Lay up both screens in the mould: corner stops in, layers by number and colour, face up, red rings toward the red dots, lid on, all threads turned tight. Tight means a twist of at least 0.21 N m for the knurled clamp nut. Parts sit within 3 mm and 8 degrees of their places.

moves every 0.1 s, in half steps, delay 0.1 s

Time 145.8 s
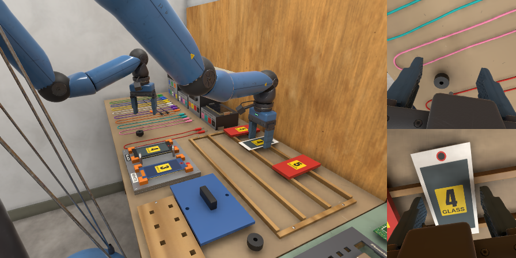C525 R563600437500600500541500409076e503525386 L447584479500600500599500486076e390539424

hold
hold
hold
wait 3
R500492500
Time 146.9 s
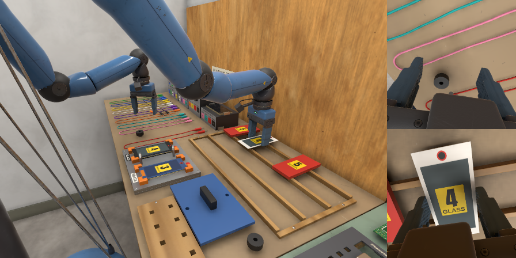C525 R560597435500600500541500409065e500529383 L447584479500600500599500486076e390539424

R398488449
R394494447
R394496447
R394496447
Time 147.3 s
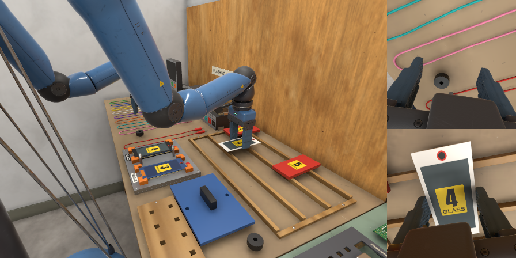C525 R539595425501600500541500409065e481541369 L447584479500600500599500486076e390539424

R394494447
R394494447
R392496447
R394496447
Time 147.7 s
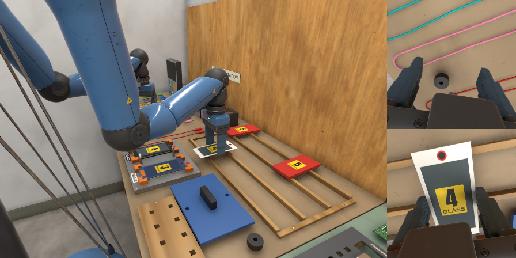C525 R516593414501600500541500409065e464546353 L447584479500600500599500486076e390539424

R394496447
R396496448
R401498450
R419502460
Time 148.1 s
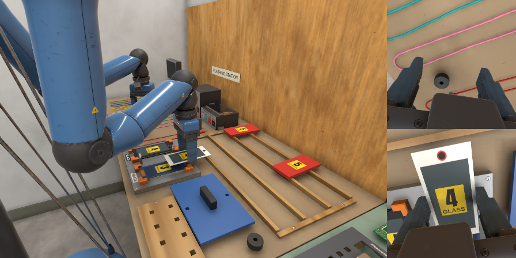C525 R492592402501600500541499409065e451545334 L447584479500600500599500486076e390539424

R437504469
R457510479
R473514487
R486510492
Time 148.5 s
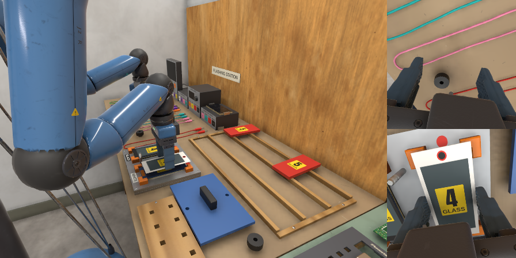C525 R478593395501600500541500409065e448542321 L447584479500600500599500486076e390539424

hold
hold
hold
R500504500500502500500
R500510500
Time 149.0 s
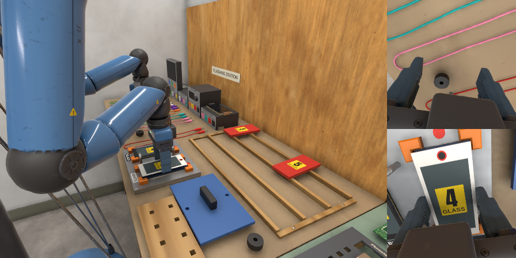C525 R476595394500600500541500409065e448541319 L447584479500600500599500486076e390539424

R500512500
R500512500
hold
hold
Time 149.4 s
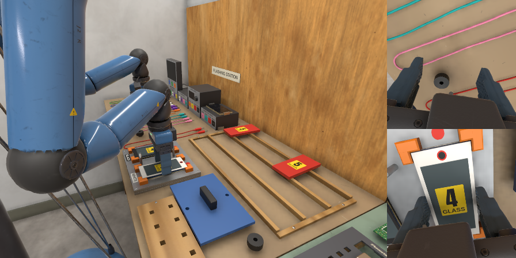C525 R476597394500600499540499408065e448541319 L447584479500600500599500486076e390539424

hold
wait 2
R500500500500500500511
hold
hold
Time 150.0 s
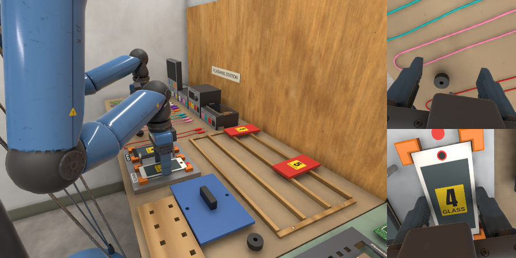C525 R476597394500600500540500408065e448541319 L447584479500600500599500486076e390539424

hold
hold
hold
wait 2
R500490500
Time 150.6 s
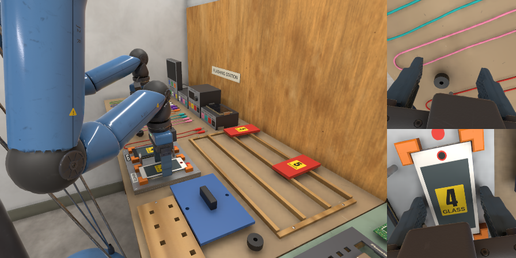C525 R476597394500600500540500408076e448541319 L447584479500600500599500486076e390539424

R506480500
R540478501
R577482500
R603488502500498500500
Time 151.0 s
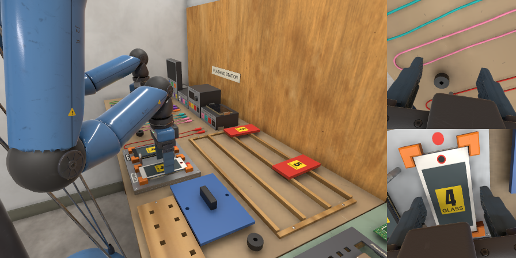C525 R480594394500600500540500409076e447542321 L447584479500600500599500486076e390539424

R615494502
R621496503500498500500
R624496502
R624496502499498497500
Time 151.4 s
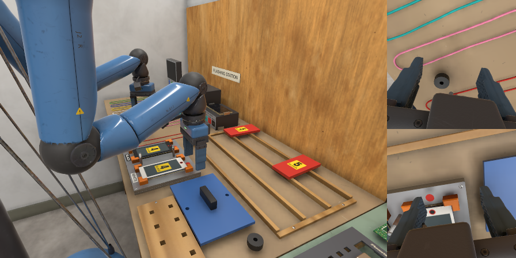C525 R504592394499600501541501409076e449545338 L447584479500600500599500486076e390539424

R622496501499496497500
R622496501
R622496501
R621496503498498499500
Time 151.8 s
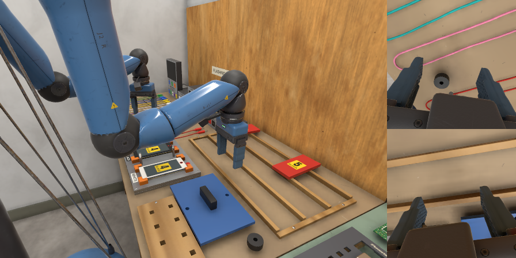C525 R531592395500600500543501410076e465546352 L447584479500600500599500486076e390539424

R621496503
R622496501501498498500
R620498502501498498500
R609498502501498498500
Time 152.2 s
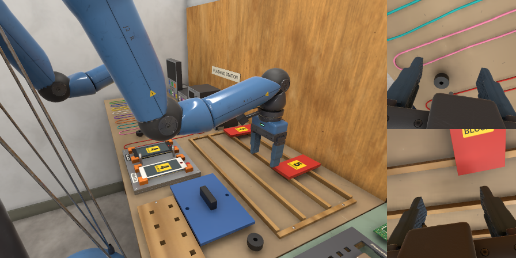C525 R558591395499600500544500410076e486541361 L447584479500600500599500486076e390539424

R594500502
R568504503
R542508502499498497500
R520506499
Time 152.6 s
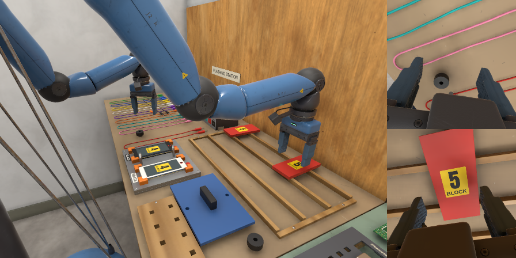C525 R577592395499600500545501411076e504532365 L447584479500600500599500486076e390539424

hold
hold
R499498502
hold
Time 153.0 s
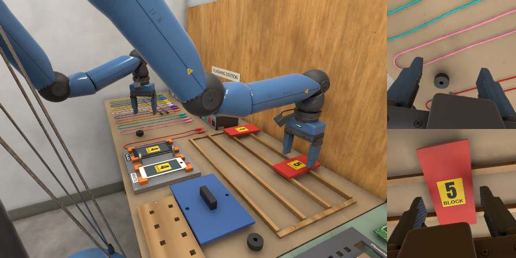C525 R581593395500600500546500411076e506531366 L447584479500600500599500486076e390539424

hold
R500514500
R501528498
R501530498
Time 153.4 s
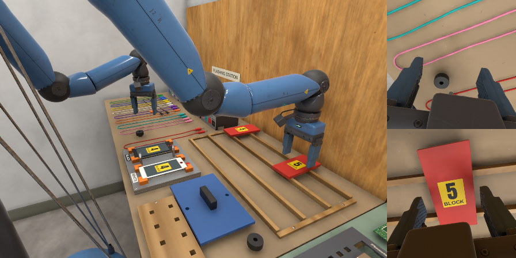C525 R581593395500600500546500411076e506531366 L447584479500600500599500486076e390539424

R500526500
R500516500
hold
hold
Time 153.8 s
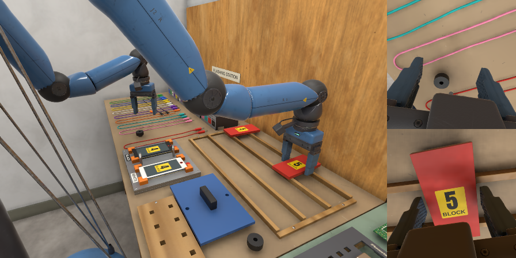C525 R581599395500600500546500411076e507531366 L447584479500600500599500486076e390539424

R498498499500502500482
hold
hold
hold
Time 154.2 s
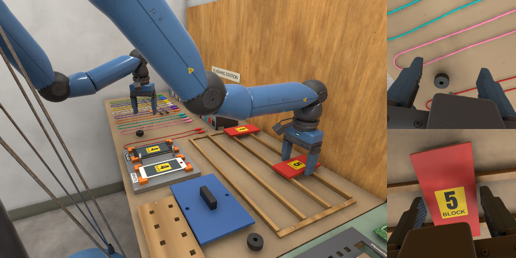C525 R581599395500600500545500411071e507531366 L447584479500600500599500486076e390539424

hold
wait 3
R500492500
R494484500
R463476501
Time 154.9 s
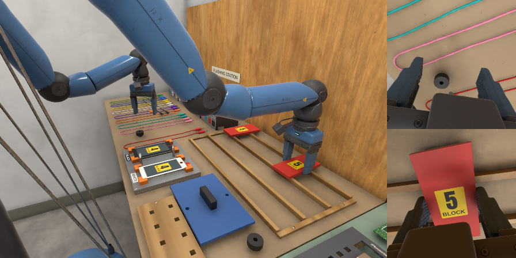C525 R581599395500600500545500411065e506531366 L447584479500600500599500486076e390539424

R425474500
R396480498
R380488498499502502500
R374494498
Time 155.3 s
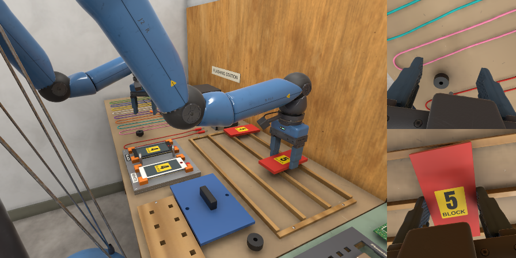C525 R570594395501600500545500411065e493539363 L447584479500600500599500486076e390539424

R374498498501502503500
R374500498502504501500
R373498500
R373498500499502502500
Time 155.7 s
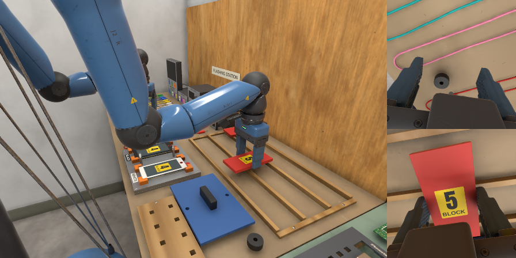C525 R539593395501600500543500410065e470546354 L447584479500600500599500486076e390539424

R374498498
R376498498499502502500
R375498500
R376500498502502501500
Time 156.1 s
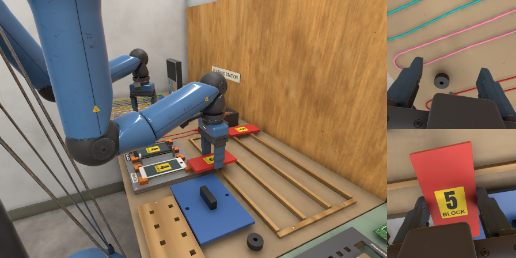C525 R515593394501600500542499409065e452546342 L447584479500600500599500486076e390539424

R379500497
R396502498501502503500
R418504500
R442508501
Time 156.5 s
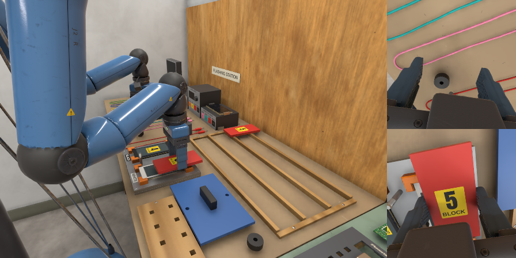C525 R486592394501600500541500409065e446543325 L447584479500600500599500486076e390539424

R461510502
R480506501500502500500
hold
hold
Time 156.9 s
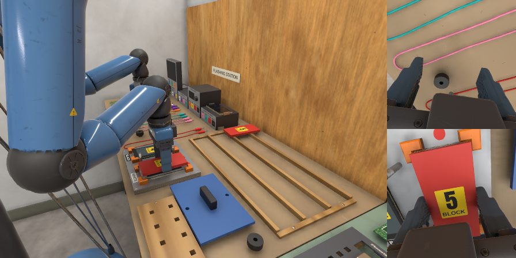C525 R477594394500600500540500408065e448541319 L447584479500600500599500486076e390539424

hold
R500510500
R500516500
R500512500
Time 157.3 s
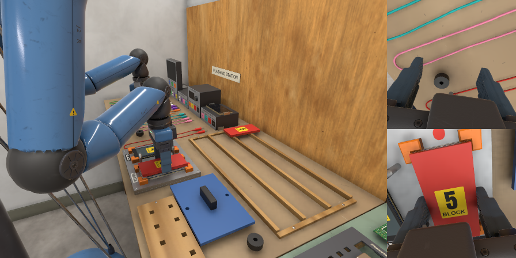C525 R476595394500600500540500408065e448541319 L447584479500600500599500486076e390539424

R500504500
hold
hold
R500500500500500500511
hold
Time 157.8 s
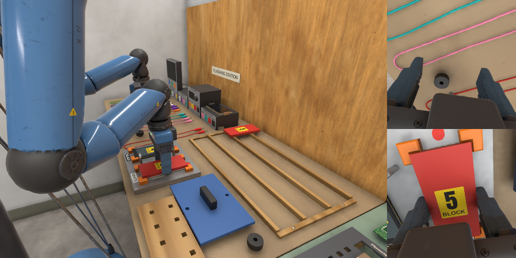C525 R477596394500600500540500408065e448541319 L447584479500600500599500486076e390539424

hold
hold
hold
hold
R498490499
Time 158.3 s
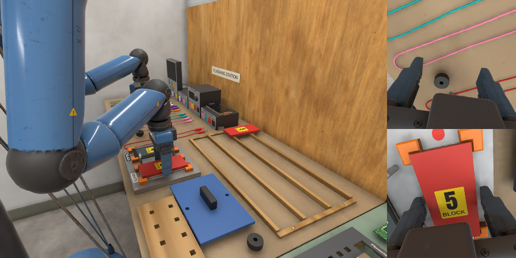C525 R477597394500600500540500408076e448541319 L447584479500600500599500486076e390539424

R502476501
R516456515
R534442533
R560456556
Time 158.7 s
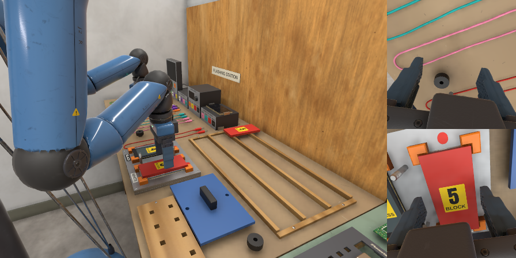C525 R479589396500600500540500408076e448542321 L447584479500600500599500486076e390539424

R578478574500502500500
R586496583
R587504584500502500500
R586508581500502500500
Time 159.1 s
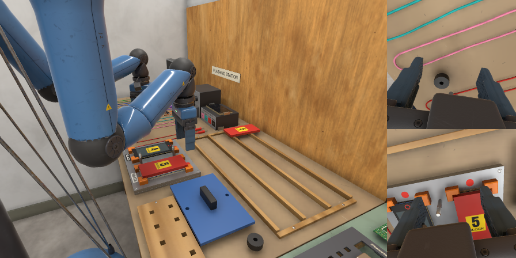C525 R496585413500600500539500408076e456546342 L447584479500600500599500486076e390539424

R586508581500504500500
R586508581
R586508581501502498500
R586508581501502498500
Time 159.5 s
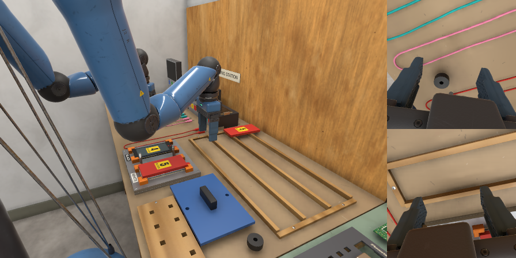C525 R515587431499600500537500407076e470544364 L447584479500600500599500486076e390539424

R586508583
R586508583501502498500
R584510580
R575510572503502499500
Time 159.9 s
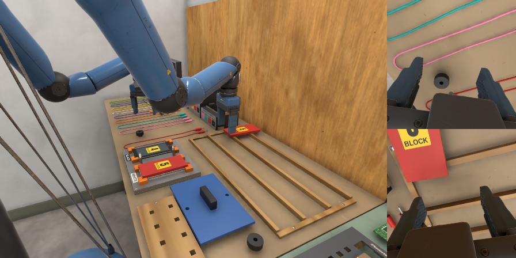C525 R535589449500600499536499407076e485535383 L447584479500600500599500486076e390539424

R564510562
R546512546501502498500
R528514528
R512510513
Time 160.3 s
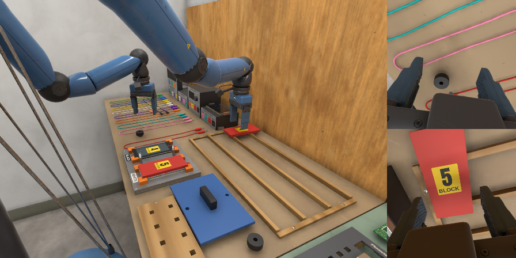C525 R547592461500600499534500406076e498520398 L447584479500600500599500486076e390539424

hold
hold
hold
hold
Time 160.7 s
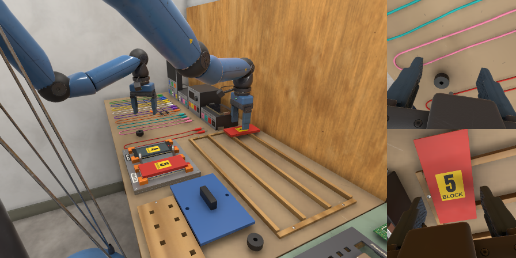C525 R548592462500600500534500406076e500517400 L447584479500600500599500486076e390539424

R498514499
R498528499
R499532497
R500526500
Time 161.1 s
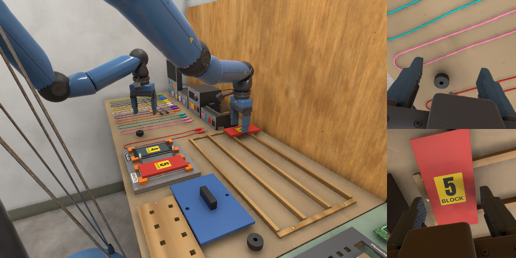C525 R548597462500600500534500406076e500516401 L447584479500600500599500486076e390539424

R500514500
hold
hold
R498500499500500500481
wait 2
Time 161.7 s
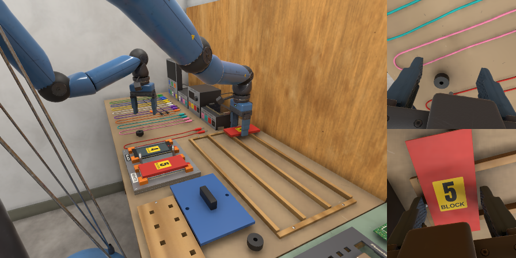C525 R548599462500600500534500406076e501514402 L447584479500600500599500486076e390539424

hold
hold
hold
hold
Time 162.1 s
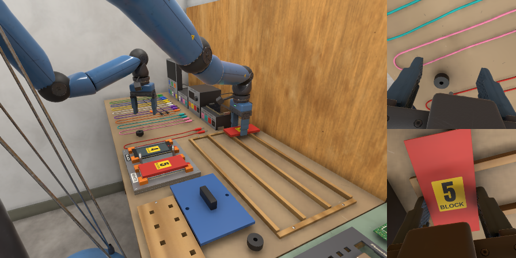C525 R548600462500600500534500406065e501514402 L447584479500600500599500486076e390539424

hold
R501490498
R497482497
R475478488
R449478478
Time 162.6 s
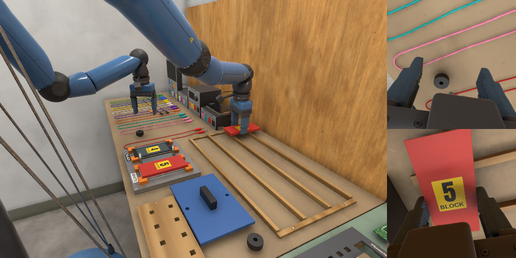C525 R547597461500600500534500406065e500516401 L447584479500600500599500486076e390539424

R427482467500498500500
R407486457
R395492450500498500500
R391496449499496502500
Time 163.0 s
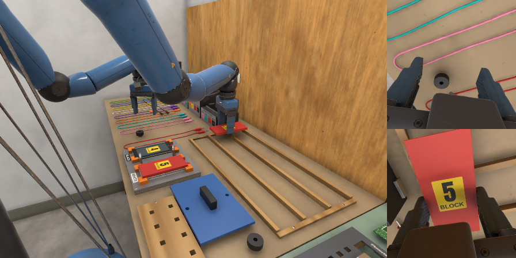C525 R533594455500600500535500406065e487531389 L447584479500600500599500486076e390539424

R393498449
R395500450499498502500
R393500449500498500500
R391498450500498500500
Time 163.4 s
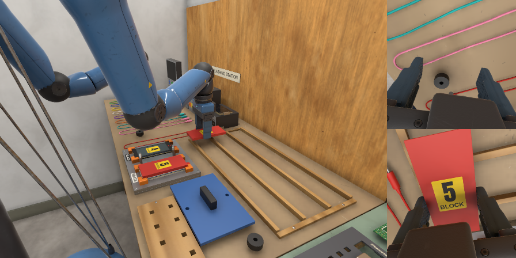C525 R507593442500600500537500407065e472542373 L447584479500600500599500486076e390539424

R392498451499498502500
R393498449499498502500
R394500452500496500500
R396500453
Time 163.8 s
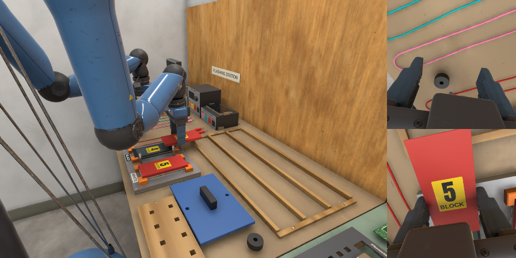C525 R483593431501600500539500408065e462546357 L447584479500600500599500486076e390539424

R407500457499498502500
R426502464
R447506475
R464510483
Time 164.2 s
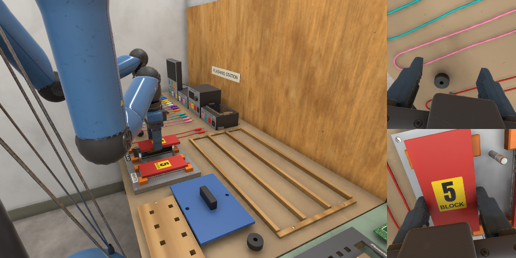C525 R465593423500600500540500408065e458546345 L447584479500600500599500486076e390539424

R478508491
R491504496
hold
hold
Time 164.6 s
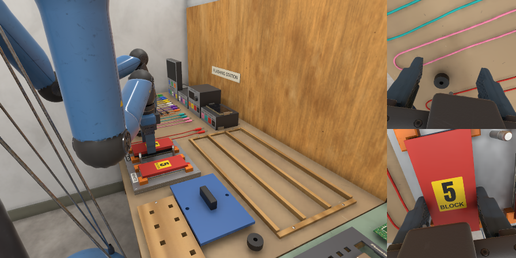C525 R461595421500600500540500408065e459546342 L447584479500600500599500486076e390539424

R500506500498498499500
R500514500
R500510500
hold
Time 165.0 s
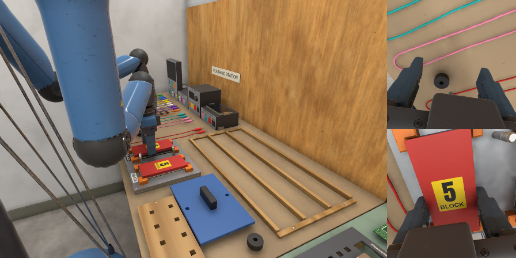C525 R461596421500600499541499409065e459546342 L447584479500600500599500486076e390539424

hold
R500500500
hold
R500500500500500500511
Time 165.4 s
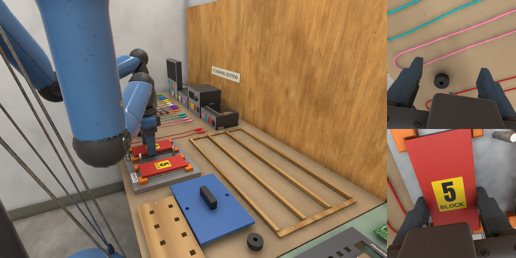C525 R461597421500600499541499409065e459546342 L447584479500600500599500486076e390539424

hold
hold
hold
hold
hold
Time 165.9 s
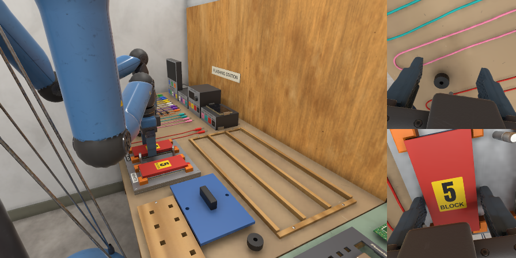C525 R461597421500600499541499409076e459546342 L447584479500600500599500486076e390539424

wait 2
R500488500 L487500510500496500500
R500474500 L471500525500490500500
R500456500 L446500545500484500500
R500446500 L425498565500478500500
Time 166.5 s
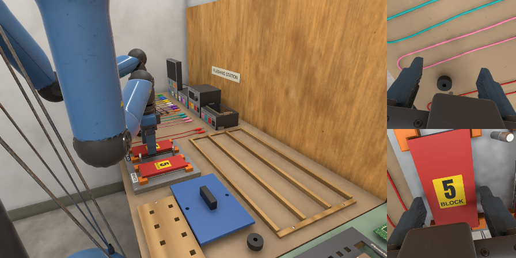C525 R461594421500600499541499409076e459546342 L444584482500600500599500490076e389539425

R500454500502500501500 L412498575500472500500
R500468500 L409500578500470500500
R500484500 L408500580500470500500
L408498580502472501500
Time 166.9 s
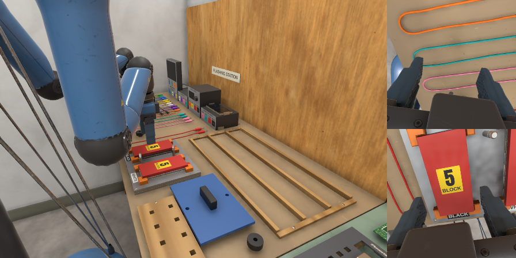C525 R461584421500600500541500409076e459546344 L426584498500600500600500509076e384539431

L412498577502472501500
L419500569499474502500
L439498551499482502500
L462498532502488501500
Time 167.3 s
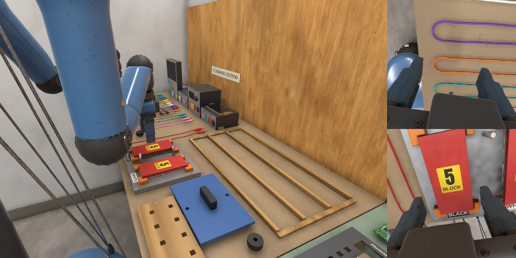C525 R461584421500600500541500409076e459546344 L408584513501600500596500528076e379535440

L482500514
hold
hold
hold
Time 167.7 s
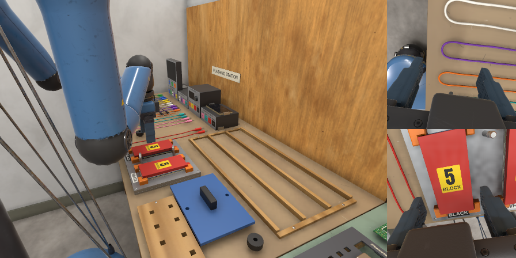C525 R461584421500600500541500409076e459546344 L401584519500600500594500535076e377534443

hold
hold
B497502495
B488508482
